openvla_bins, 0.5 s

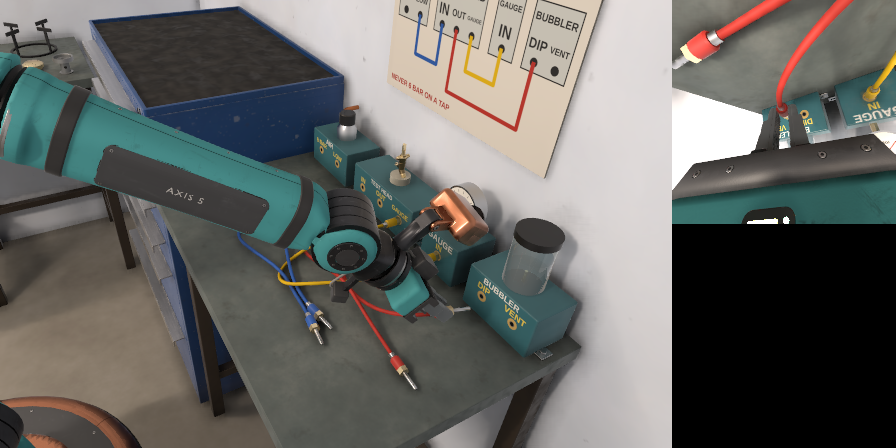R 154 124 762, 65 51 56, -21 -58 78, 13. Camera 606, 4 -80 -59

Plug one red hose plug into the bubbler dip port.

145 127 142 130 89 100 0
